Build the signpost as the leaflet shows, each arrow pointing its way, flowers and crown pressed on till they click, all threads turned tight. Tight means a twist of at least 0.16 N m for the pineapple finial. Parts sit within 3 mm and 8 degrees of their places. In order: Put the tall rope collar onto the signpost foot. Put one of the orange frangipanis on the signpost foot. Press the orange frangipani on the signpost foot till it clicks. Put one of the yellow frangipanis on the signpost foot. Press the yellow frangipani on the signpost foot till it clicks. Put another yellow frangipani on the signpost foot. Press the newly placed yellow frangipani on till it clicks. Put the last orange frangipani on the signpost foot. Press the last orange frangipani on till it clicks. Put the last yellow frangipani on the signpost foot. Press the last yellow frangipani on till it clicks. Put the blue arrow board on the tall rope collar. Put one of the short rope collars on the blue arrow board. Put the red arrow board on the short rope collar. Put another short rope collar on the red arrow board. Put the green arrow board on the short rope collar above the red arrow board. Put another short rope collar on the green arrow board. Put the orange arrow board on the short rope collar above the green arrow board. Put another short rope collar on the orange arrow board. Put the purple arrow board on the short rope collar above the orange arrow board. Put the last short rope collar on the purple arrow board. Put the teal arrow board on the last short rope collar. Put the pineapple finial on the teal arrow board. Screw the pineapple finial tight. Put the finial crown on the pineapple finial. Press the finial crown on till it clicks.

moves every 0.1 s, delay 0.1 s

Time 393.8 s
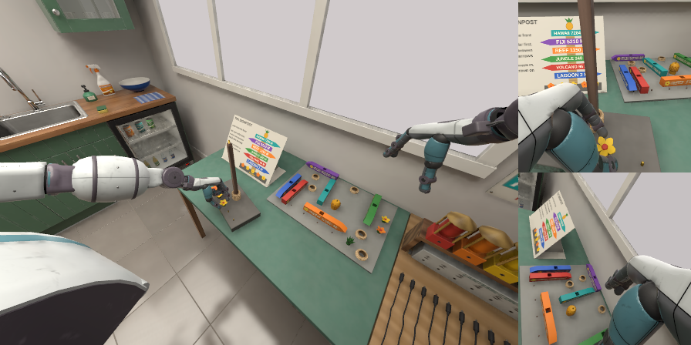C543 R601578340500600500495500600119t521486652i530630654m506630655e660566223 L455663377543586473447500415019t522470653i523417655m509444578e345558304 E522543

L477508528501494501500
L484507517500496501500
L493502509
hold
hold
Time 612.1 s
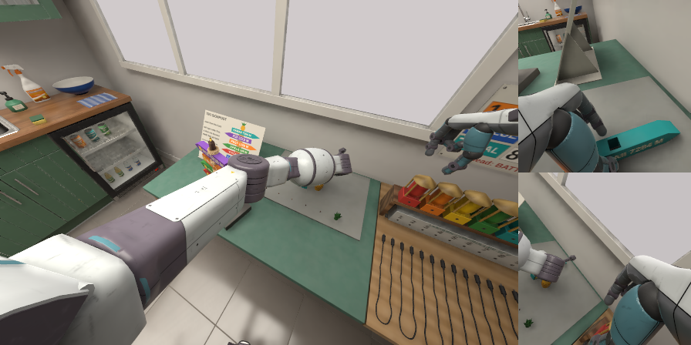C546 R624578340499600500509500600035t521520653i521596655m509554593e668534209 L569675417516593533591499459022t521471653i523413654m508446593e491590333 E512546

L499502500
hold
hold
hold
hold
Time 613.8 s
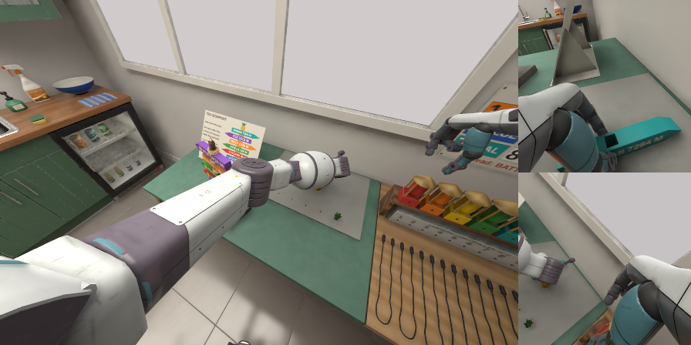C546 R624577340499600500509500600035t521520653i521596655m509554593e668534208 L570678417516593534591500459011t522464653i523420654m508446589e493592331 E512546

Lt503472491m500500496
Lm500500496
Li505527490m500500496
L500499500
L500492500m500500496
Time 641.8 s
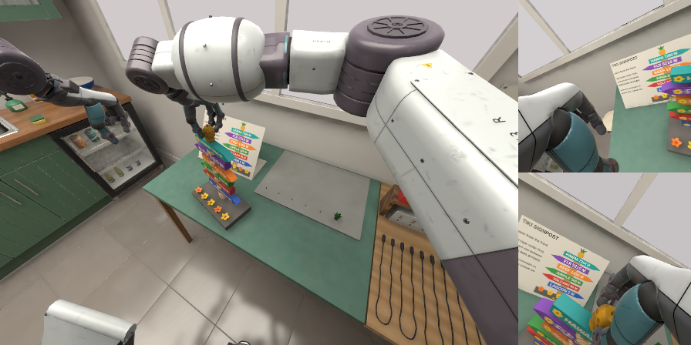C546 R453582384498600501562500578034t521531653i534583655m509587654e546520328 L385578372500600499496499400026t522474653i522410655m509445593e326541248 E512546

R499500499500477500500e522496499
R500500498499463500500t500499500i500501499m500500499
R502499498499453500500t500499500i500502500m500501500e549502497
R503501498499449501500t500495500i500506500m500504500
R503500499499450502500t500495500i500506500m500505500e550514495
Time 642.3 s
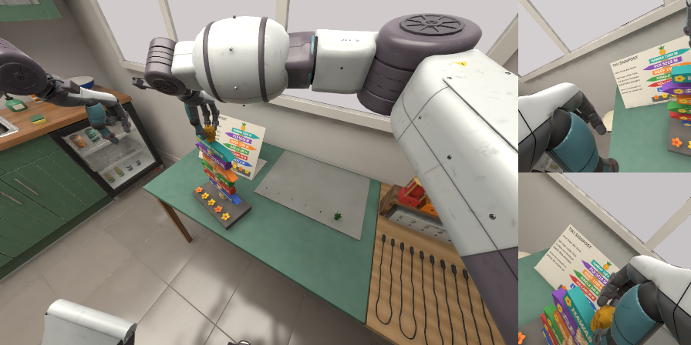C546 R452582384500600500507500600038t520529653i534586655m509590655e566521327 L385579373500600499496499400026t522474653i522410655m509445593e326541248 E512546

R502501500499453502500t501496500i500505500m500503500e540504493
R501500500499457501500m501500500e529485491
R501499500499460501500m500498500e519477491
R501499500499463502500m500498500e515494495
R502498501499466502500
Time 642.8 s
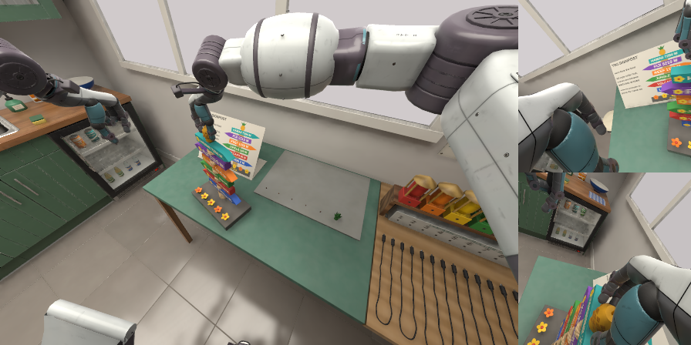C546 R453582383501600499436502577047t521525653i534591655m509593655e577516323 L385578372500600499496499400026t522474653i522410655m509445593e326541248 E512546

R503501501499466502500
R502501502499465501500
R501501502498465501500
R500500500498464500500e481531507
R500500500499461500500
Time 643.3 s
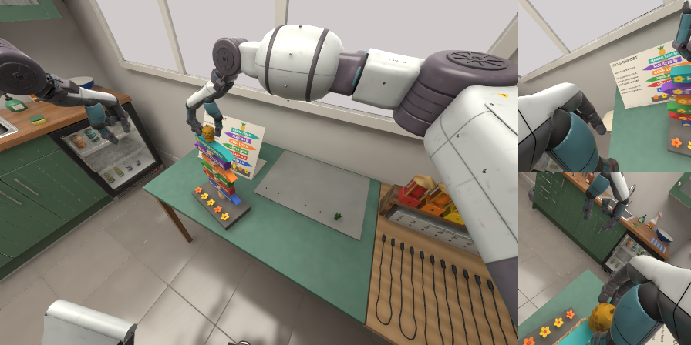C546 R454582383500600499403501523047t521525653i534591655m509592655e578532325 L385578372500600499496499400026t522474653i522410655m509445593e326541248 E512546

R499499500499459500500
R499501501499463500500e459510507
R499500501499469500500e463492504
R500499500499480499500
R500499499499492499500
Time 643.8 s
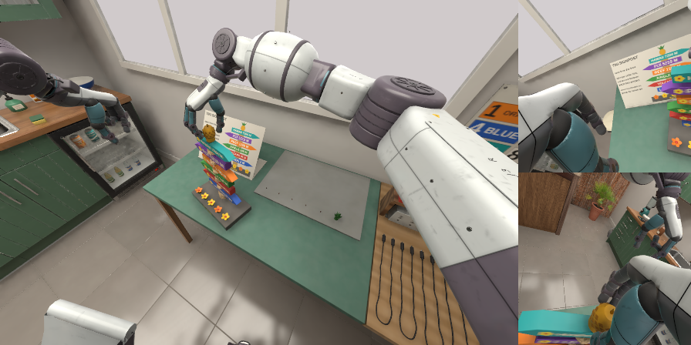C546 R454582384500600500410500457047t521525653i534591655m509592655e562540329 L385579373500600499496499400026t522474653i522410655m509445593e326541248 E512546

hold
R501499500
hold
hold
R499500500500501500500t500502500i500498500m500497500
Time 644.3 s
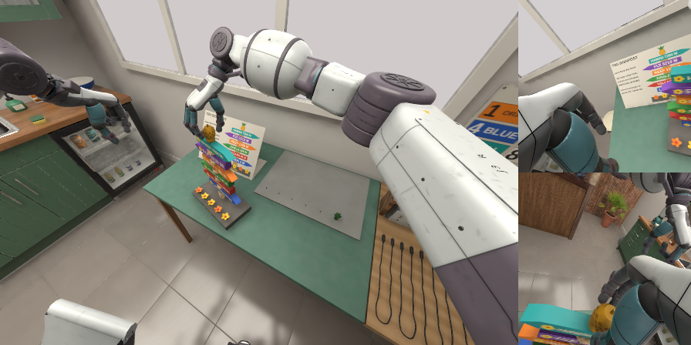C546 R455582384501600499413500451047t521525653i534591655m509592655e558539329 L385579373500600499496499400026t522474653i522410655m509445593e326541248 E512546

R500500500500502500500t500505500i500495500m500495500e503496500
R501500500500502500500m500495500
R501500500500503500500t500504500i500495500m500495500
R500500500500503500500t500504500i500495500m500500499
R500500500500505500500i500498500
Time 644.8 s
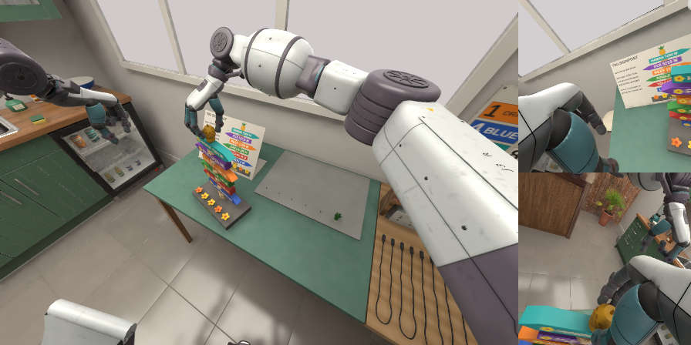C546 R455582384501600499411500454038t521529653i534587655m509588655e560538329 L385579373500600499496499400026t522474653i522410655m509445593e326541248 E512546

R501500500500514500500m500497499
R500501500500523500500t501507498i499497499m500494499e528493496
R500500499501532500500t501509498i499496499m500494499
R500500499501538500500t501509498i499495499m500495499e536476492
R500500499501539501500t501511498i499494499m500494499
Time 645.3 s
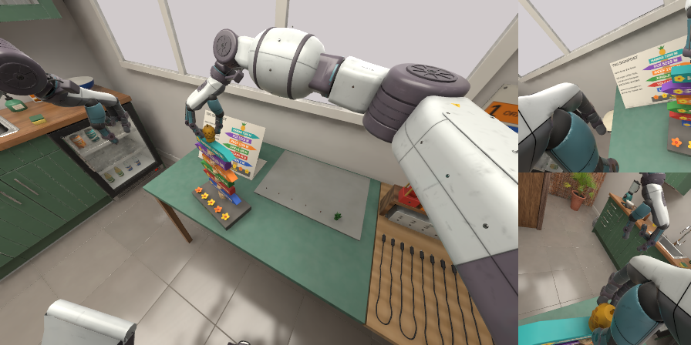C546 R454582384502600499401502485035t521531653i534585655m509586654e570534327 L385579372500600499496499400026t522474653i522410655m509445593e326541248 E512546

R499499499501536501500e522464490
R499499499501533501500t502511498
R499500499501532501500m500494498e503454489
R499500499501531501500
R499499499501531500500
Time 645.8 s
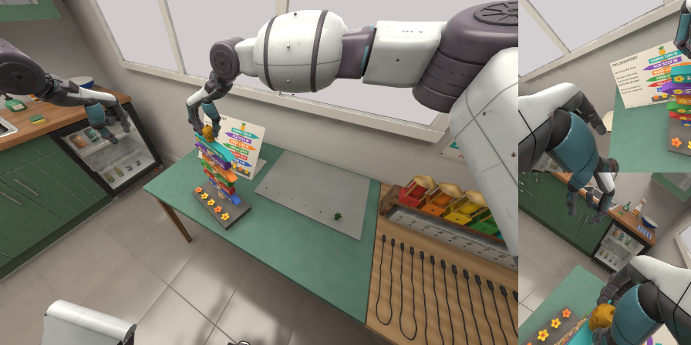C546 R454582383500600498416501555034t521531653i534585655m509586654e578509321 L385578372500600499496499400026t522474653i522410655m509445593e326541248 E512546

R498500500500532500500e486472494
R498500500501534500500e488496501
R498499500501537499500e488517508
R497499500501539499500e481525512
R497499500501544499500
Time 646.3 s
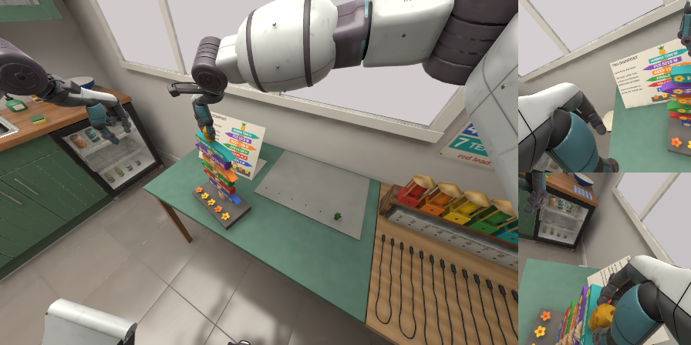C546 R453582384499600498459501591034t521531653i534584655m509586654e573507322 L385579373500600499496499400026t522474653i522410655m509445593e326541248 E512546

R496499501501549499500e457513510
R495499501501550498500e453530512
R497499501501550498500e449526509
R497499501501543498500
R497499500501532498500
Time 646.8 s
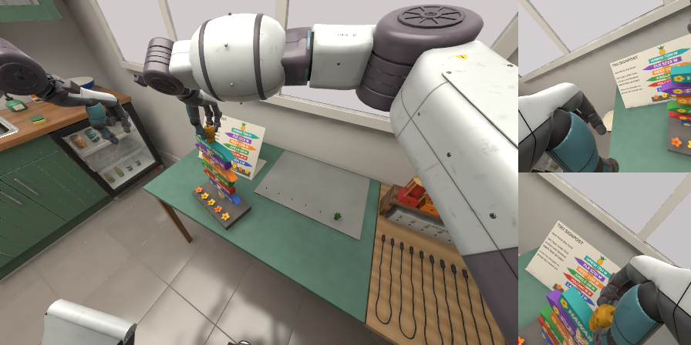C546 R453582384497600500553502585034t520531653i533584655m509586654e548519327 L385579373500600499496499400026t522474653i522410655m509445593e326541248 E512546

R497499500500519498500
Rt505511498i500496499
hold
hold
R498499500500501500500t503509498i499496499m500494498
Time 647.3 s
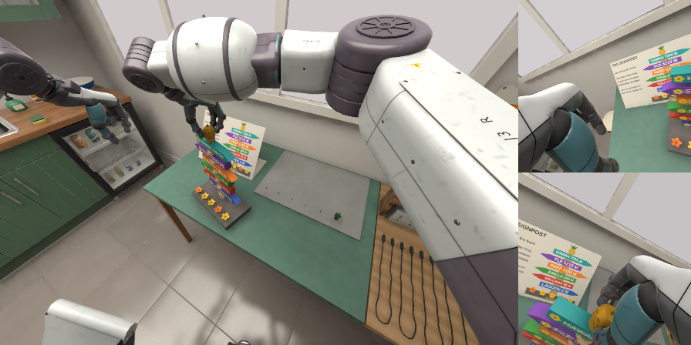C546 R453582384499600500571501570034t521531653i534584655m509587655e543520328 L385579373500600499496499400026t522474653i522410655m509445593e326541248 E512546

Rt501504499i500498499m500497499
R497499500500491500500t499500500i499500500m500501500e507494500
R497499500500477500500t500499500i500501500
R499500499500462500500
R501500498500451501500t500498500i500501500m500500499e554517501
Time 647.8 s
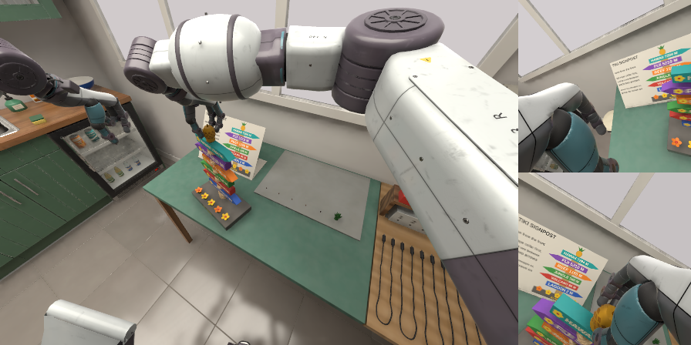C546 R452582384499600500559501580036t521531653i533585655m509589655e547518327 L385579372500600499496499400026t522474653i522410655m509445593e326541248 E512546

R502500498499446501500t500497500i500503500m500501500
R503501499499446501500t500495500i500506500m500504500
R502499499500451502500m500504500e546512493
R502501499499456502500m500502500e536494491
R501499500499459502500m500499500e525486492
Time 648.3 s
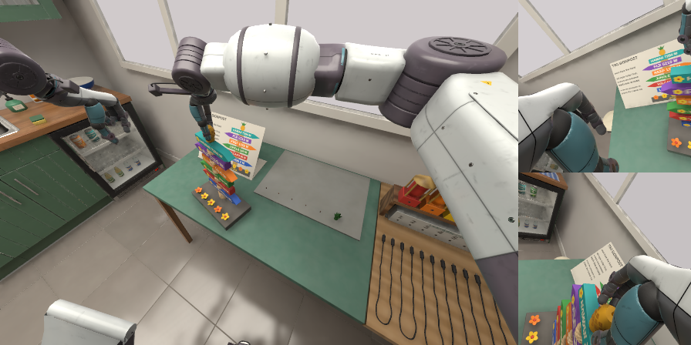C546 R453582383501600499462501592046t521526653i534591655m509593655e575524325 L385578373500600500496500400026t522474653i522410655m509445593e326541248 E512546

R501500500499463502500e518500496
R502500501499465502500
R503500502499466502500
R502501502499465501500
R501500501499465501500
